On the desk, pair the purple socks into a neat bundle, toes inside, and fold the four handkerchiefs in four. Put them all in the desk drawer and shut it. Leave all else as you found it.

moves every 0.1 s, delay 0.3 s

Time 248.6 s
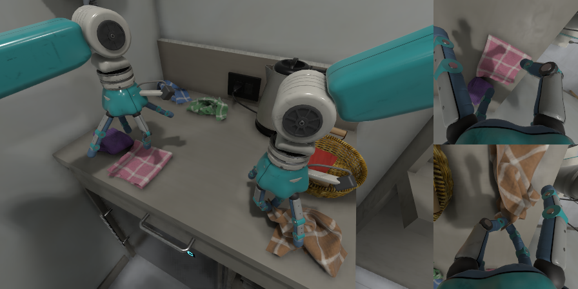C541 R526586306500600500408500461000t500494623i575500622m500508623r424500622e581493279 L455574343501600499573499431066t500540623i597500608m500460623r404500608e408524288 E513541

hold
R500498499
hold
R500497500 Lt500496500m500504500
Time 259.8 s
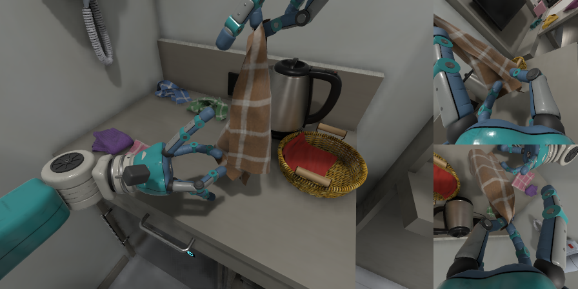C541 R514515321463587534432450553000t500494623i575500622m500508623r425500622e601461276 L500562311599500516516500401022t500518623i596500609m500483623r405500610e420549236 E513541

L502499501
hold
hold
hold
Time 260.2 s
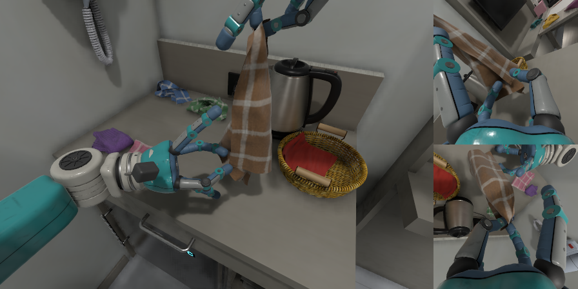C541 R514515321463587534432450553000t500494623i575500622m500508623r425500622e601461276 L503562312599500516516500401022t500518623i596500609m500483623r405500610e421549237 E513541

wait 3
L502499499
L504499500
L506499500
L506499500500499500500
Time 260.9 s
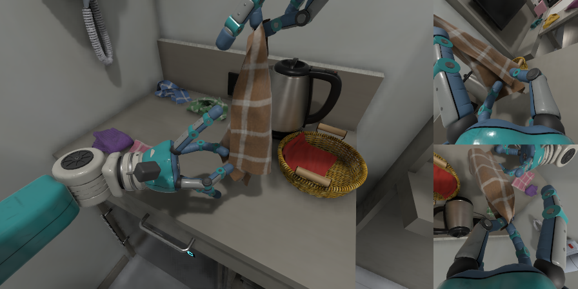C541 R514515321463587534432450553000t500494623i575500622m500508623r425500622e601461276 L503562312599500516516500401022t500518623i596500609m500483623r405500610e421549238 E513541

L506499500
L506500499
L505500500
L504499500
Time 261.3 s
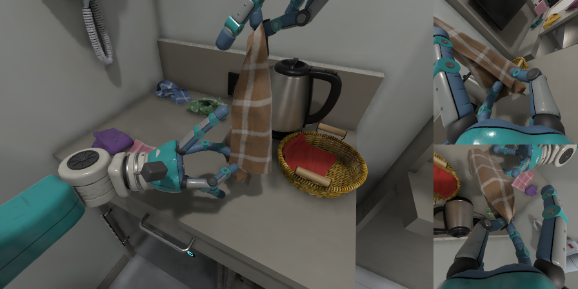C541 R514515321463587534432450553000t500494623i575500622m500508623r425500622e601461276 L506562312599500517517500401022t500518623i596500609m500483623r405500610e423549238 E513541

L503499500
hold
hold
hold
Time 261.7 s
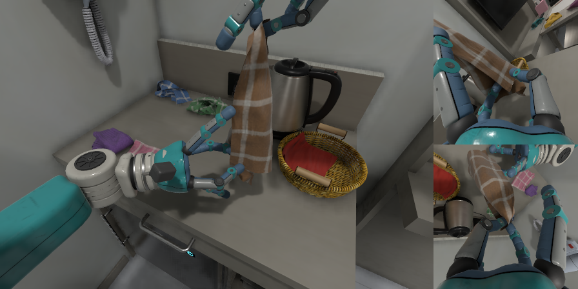C541 R514515321463587534432450553000t500494623i575500622m500508623r425500622e601461276 L508562312599500517517500401022t500518623i596500609m500483623r405500610e424549238 E513541

hold
Lt500495500m500505500
hold
Lt500495500m500505500
Lt500495500m500506500
